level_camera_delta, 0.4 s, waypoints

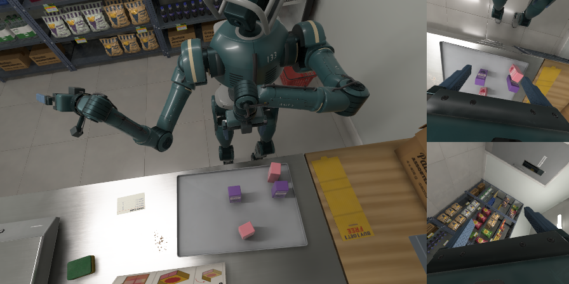R -546 531 464, -85 26 46, -49 -72 -49, 110. L 37 687 386, 0 100 0, 100 0 10, 110. Base. Camera 977, -9 88 46, 99 10 0

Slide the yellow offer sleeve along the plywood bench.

R520526391515457531500 L500501500 B500500500
